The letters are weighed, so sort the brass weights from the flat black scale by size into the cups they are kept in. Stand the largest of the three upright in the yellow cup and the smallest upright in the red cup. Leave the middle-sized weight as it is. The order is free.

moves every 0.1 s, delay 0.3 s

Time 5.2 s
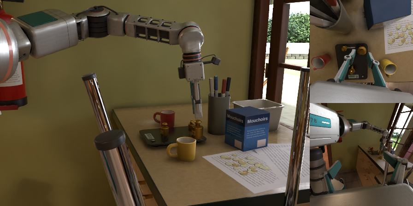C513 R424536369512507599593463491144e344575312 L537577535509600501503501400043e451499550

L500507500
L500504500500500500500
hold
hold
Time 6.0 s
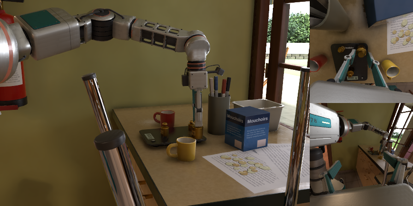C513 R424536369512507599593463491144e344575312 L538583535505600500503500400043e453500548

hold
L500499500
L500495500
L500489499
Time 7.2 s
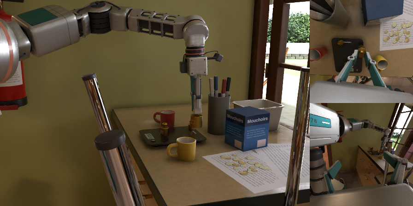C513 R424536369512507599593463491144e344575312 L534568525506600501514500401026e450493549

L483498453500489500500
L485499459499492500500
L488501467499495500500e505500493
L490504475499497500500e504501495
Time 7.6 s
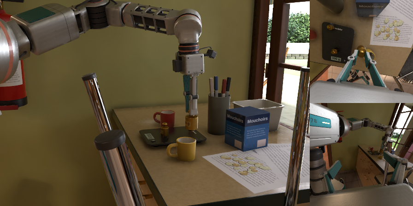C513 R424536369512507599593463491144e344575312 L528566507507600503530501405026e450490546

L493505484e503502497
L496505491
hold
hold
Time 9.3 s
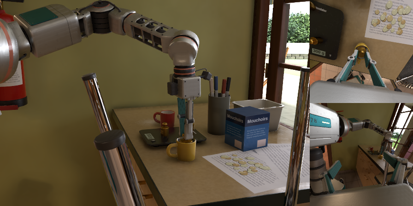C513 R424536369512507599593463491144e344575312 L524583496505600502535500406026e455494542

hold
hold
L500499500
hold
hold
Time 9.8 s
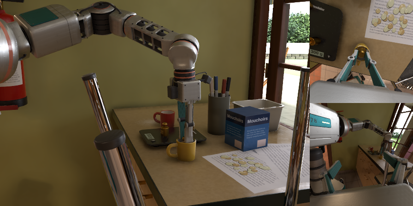C513 R424536369512507599593463491144e344575312 L524584496505600502535500406026e455495542

hold
L500498500
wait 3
L500499500500500500510
L500500500500500500506
hold
L500503500
hold
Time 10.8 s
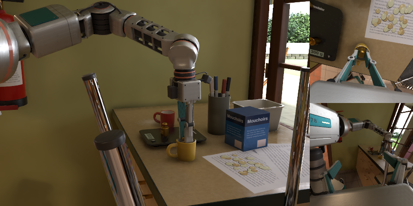C513 R424536369512507599593463491144e344575312 L524584496504600502535500406033e455495542

hold
hold
hold
L500496500
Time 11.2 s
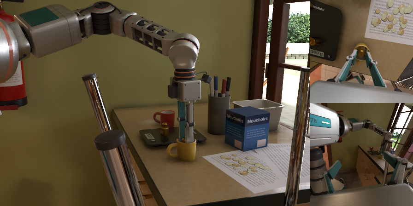C513 R424536369512507599593463491144e344575312 L524584496505600502535500406032e455495542

L499490501
L500479505500498499500
L501472513500495497500
L504472530499491494500
L505479547499486492500
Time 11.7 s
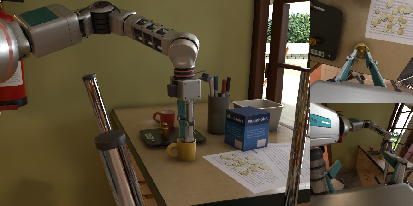C513 R424536369512507599593463491144e344575312 L524582496505600502535500406032e454494542

L506489557499483489500e472516544
L507495559500481488500e471525544
L506499557500481487500
L506500555500480487500
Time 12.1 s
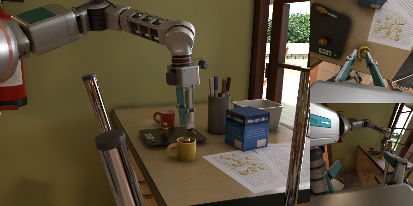C513 R424536369512507599593463491144e344575312 L525573510513599502548495412032e447494553

L506501554500480487500
L507502554500480488500
L507505556500481488500
L507509556500482489500
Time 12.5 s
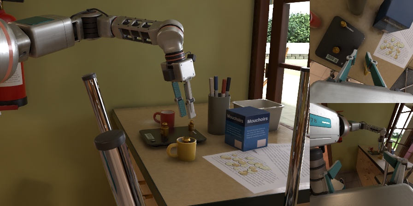C513 R424536369512507599593463491144e344575312 L527573526526596505563487423032e437506567

L506514551500484490500
L506517541501488492500
L504516527501492495500
L502514515
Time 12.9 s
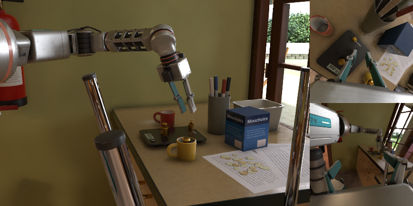C513 R424536369512507599593463491144e344575312 L530575547538592511577476441032e428525574

L500509506501498499500
hold
L500501500
hold
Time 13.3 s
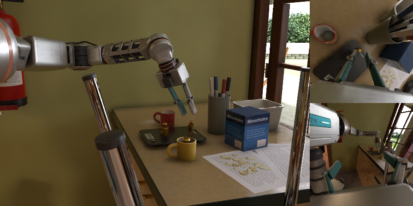C513 R424536369512507599593463491144e344575312 L530580554541590515580473446032e426532575

hold
L501501500499500503500
L502502500498500506500
L504504501497500512500
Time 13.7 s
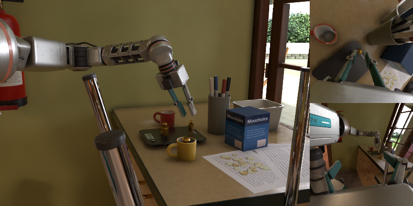C513 R424536369512507599593463491144e344575312 L530581554541590515580473446032e426532575

L505505503496499516500e531424481
L506505505496499518500
L507505502496499518500
L507507498496499517500
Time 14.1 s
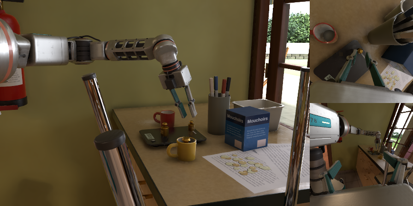C513 R424536369512507599593463491144e344575312 L531582555531594513582481447032e431518572

L507508497496499514500
L504510497496500511500
L502511499497500507500
L501511499498500504500
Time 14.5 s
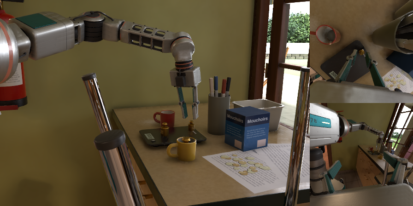C513 R424536369512507599593463491144e344575312 L534584556511599509586496449032e445501558

L501510500
L500507500
hold
hold
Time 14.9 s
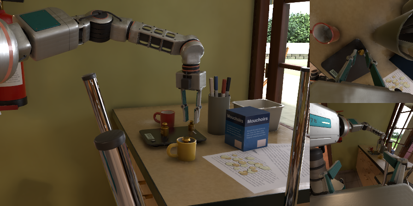C513 R424536369512507599593463491144e344575312 L534588555504600506586500449032e450502552

hold
hold
L500500500500500500477
hold
hold
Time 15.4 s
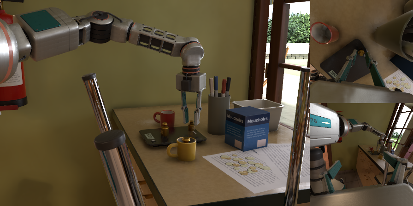C513 R424536369512507599593463491144e344575312 L534589555504600506586500449032e450502552

hold
hold
hold
L500498500500500500494
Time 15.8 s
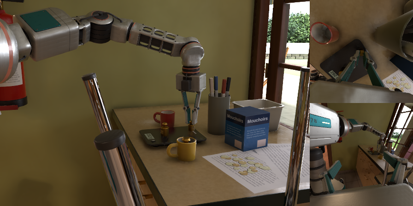C513 R424536369512507599593463491144e344575312 L534589555504600506586500449014e450502552

L500493500500500500504
L499484501500498500500
L497473503501496500500
L493465508501492500500
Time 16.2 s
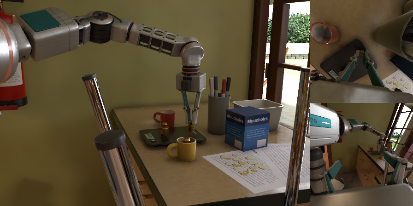C513 R424536369512507599593463491144e344575312 L534588555504600506586500449014e450502552

L486463516501487500500
L478468526501483500500
L472478532502481500500
L470487535502480500500e473508530
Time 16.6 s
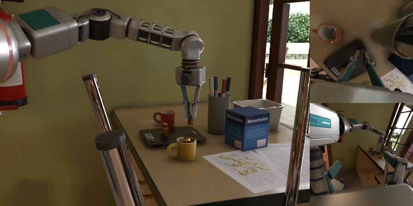C513 R424536369512507599593463491144e344575312 L533580557504600507589500454014e447498555

L470495535502481501500e474518529
L472499532502483501500
L476501526501488501500
L481501521501491500500
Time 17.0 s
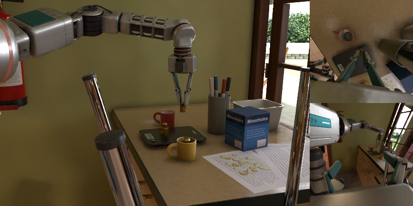C513 R424536369512507599593463491144e344575312 L524572567503600509597499474014e437500565

L483502518501494500500
L485504516501496501500
L486505514501497501500
L490506510
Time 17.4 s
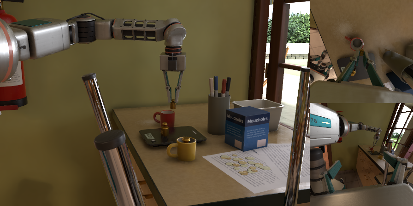C513 R424536369512507599593463491144e344575312 L516572576502599510599500488014e430507572

L494505506
hold
hold
hold
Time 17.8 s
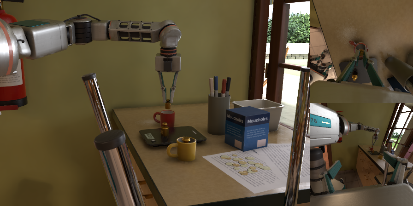C513 R424536369512507599593463491144e344575312 L512574580501599511600500492014e427505574

hold
L501504500
L502509501499500500500
L502518501
L501523501498500500500
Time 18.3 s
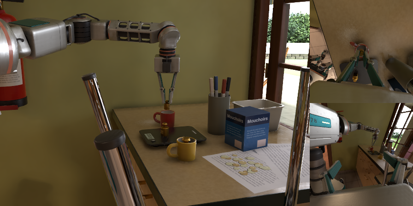C513 R424536369512507599593463491144e344575312 L512575580501599511600500492014e427505574

L500525501
L500522501
L500520500499500500500
L500518500499500500500
